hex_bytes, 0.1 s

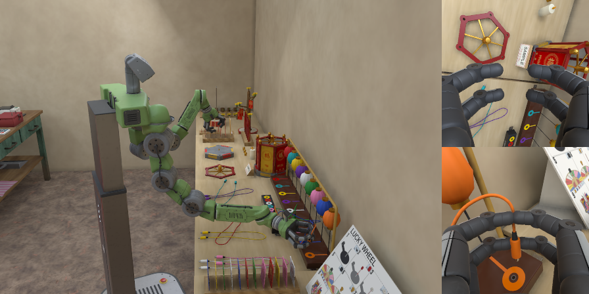R 362 898 1360, 73 6 -68, -68 18 -71, 0, tips 18 -7 130, 18 4 130, -18 10 128, -18 -11 128. L -24 721 2291, 38 86 35, 84 -48 26, 28, tips 18 22 131, 18 -22 131, -18 -22 131, -18 22 131. Base. Camera 1019, 0 34 94, 100 0 0

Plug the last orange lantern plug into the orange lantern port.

7BD7D58118508237C2FFF800800800800800800800800800800800800800800800800800800C62800800800800800800800800800800800800800800800
